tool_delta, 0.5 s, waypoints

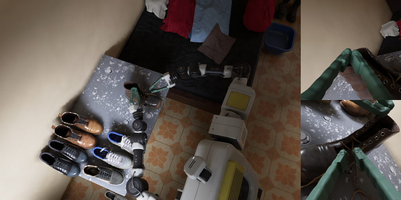R -42 1413 656, -87 37 -34, -50 -69 52, 11. L -158 1333 620, -17 -4 98, 69 71 15, 0. Camera 1540, -3 93 38, 100 4 0

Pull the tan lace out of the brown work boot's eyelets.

R503500529495514477497 L498500500500500500501
